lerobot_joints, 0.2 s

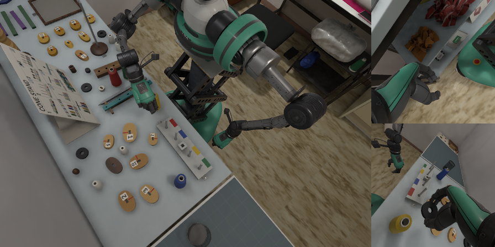R joints 53 21 -56 113 61 -78 -11, 377 88 902, 0 2 -100, 12 99 2, 45, tips 15 13 125, 24 73 125, 6 73 125, -10 42 56, -22 42 51. L joints -12 94 -64 121 156 25 -81, 118 364 626, -33 8 -94, -91 25 34, 30, tips 15 -24 124, 24 -69 125, 7 -69 126, -10 -40 66, -22 -39 59. Torso joints 240. Base. Camera 574 493 1698, -30 -28 -91, -78 62 7
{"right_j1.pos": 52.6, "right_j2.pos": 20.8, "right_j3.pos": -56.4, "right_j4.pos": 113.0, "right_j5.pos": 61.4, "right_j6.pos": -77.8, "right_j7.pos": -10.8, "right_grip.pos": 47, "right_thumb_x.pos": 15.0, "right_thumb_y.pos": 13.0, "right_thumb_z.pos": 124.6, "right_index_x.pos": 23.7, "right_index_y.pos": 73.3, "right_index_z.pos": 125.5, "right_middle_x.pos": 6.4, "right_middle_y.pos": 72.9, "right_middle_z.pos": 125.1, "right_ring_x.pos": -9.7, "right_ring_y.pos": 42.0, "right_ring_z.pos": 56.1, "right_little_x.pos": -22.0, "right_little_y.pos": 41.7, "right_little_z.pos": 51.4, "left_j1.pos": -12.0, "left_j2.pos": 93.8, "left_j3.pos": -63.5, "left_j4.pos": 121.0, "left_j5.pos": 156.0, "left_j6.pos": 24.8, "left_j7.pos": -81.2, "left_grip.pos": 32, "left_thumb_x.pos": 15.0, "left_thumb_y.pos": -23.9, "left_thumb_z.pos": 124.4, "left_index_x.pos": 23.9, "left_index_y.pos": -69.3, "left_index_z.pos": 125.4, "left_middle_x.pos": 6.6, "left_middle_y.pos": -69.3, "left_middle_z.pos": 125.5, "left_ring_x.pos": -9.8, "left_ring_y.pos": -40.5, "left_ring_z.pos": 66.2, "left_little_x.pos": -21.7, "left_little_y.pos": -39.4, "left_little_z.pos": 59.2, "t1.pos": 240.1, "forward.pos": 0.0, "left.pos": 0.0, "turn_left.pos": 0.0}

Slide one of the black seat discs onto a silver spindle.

{"right_j1.pos": 55.5, "right_j2.pos": 11.7, "right_j3.pos": -60.7, "right_j4.pos": 106.6, "right_j5.pos": 59.9, "right_j6.pos": -78.3, "right_j7.pos": -11.1, "right_grip.pos": 32, "right_thumb_x.pos": 15.0, "right_thumb_y.pos": 27.0, "right_thumb_z.pos": 122.6, "right_index_x.pos": 23.7, "right_index_y.pos": 66.3, "right_index_z.pos": 124.5, "right_middle_x.pos": 6.4, "right_middle_y.pos": 66.3, "right_middle_z.pos": 123.2, "right_ring_x.pos": -10.8, "right_ring_y.pos": 43.0, "right_ring_z.pos": 56.1, "right_little_x.pos": -21.7, "right_little_y.pos": 41.7, "right_little_z.pos": 51.4, "left_j1.pos": -12.0, "left_j2.pos": 93.8, "left_j3.pos": -63.5, "left_j4.pos": 121.0, "left_j5.pos": 155.9, "left_j6.pos": 24.8, "left_j7.pos": -81.1, "left_grip.pos": 32, "left_thumb_x.pos": 14.8, "left_thumb_y.pos": -24.0, "left_thumb_z.pos": 124.4, "left_index_x.pos": 23.9, "left_index_y.pos": -69.3, "left_index_z.pos": 125.4, "left_middle_x.pos": 6.6, "left_middle_y.pos": -69.4, "left_middle_z.pos": 125.5, "left_ring_x.pos": -9.8, "left_ring_y.pos": -40.5, "left_ring_z.pos": 65.9, "left_little_x.pos": -21.5, "left_little_y.pos": -39.3, "left_little_z.pos": 59.3, "t1.pos": 240.1, "forward.pos": 0.0, "left.pos": -0.1, "turn_left.pos": 0.0}
